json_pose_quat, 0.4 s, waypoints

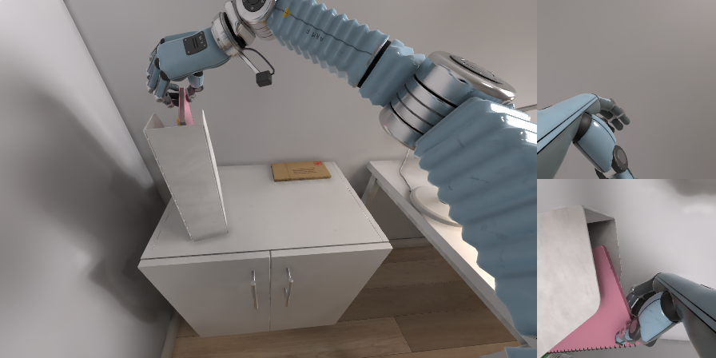R 662 158 1070, 66 20 -72, -30 95 -1, 7, tips 16 75 126, 25 99 127, 7 99 127, -11 97 121, -28 97 106. L 594 79 1438, 39 -5 -92, -91 13 -39, 108, tips 16 -23 126, 25 -155 127, 6 -155 127, -11 -156 122, -28 -156 103. Camera 206 -7 1173, 79 -6 -61, -8 -100 0
{"right": {"position": [0.662, 0.158, 1.070], "rotation": [0.370, -0.142, 0.916, 0.053], "gripper": 0.007, "thumb": [0.016, 0.075, 0.126], "index": [0.025, 0.099, 0.127], "middle": [0.007, 0.099, 0.127], "ring": [-0.011, 0.097, 0.121], "little": [-0.028, 0.097, 0.106]}, "left": {"position": [0.594, 0.079, 1.438], "rotation": [0.132, -0.642, 0.739, -0.152], "gripper": 0.108, "thumb": [0.016, -0.023, 0.126], "index": [0.025, -0.155, 0.127], "middle": [0.006, -0.155, 0.127], "ring": [-0.011, -0.156, 0.122], "little": [-0.028, -0.156, 0.103]}}

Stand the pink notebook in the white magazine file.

{"right": {"position": [0.689, 0.158, 0.991], "rotation": [0.307, -0.141, 0.940, 0.057], "gripper": 0.000, "thumb": [0.014, 0.094, 0.118], "index": [0.022, 0.087, 0.123], "middle": [0.006, 0.093, 0.125], "ring": [-0.011, 0.093, 0.120], "little": [-0.028, 0.098, 0.106]}, "left": {"position": [0.594, 0.080, 1.438], "rotation": [0.131, -0.643, 0.739, -0.150]}}
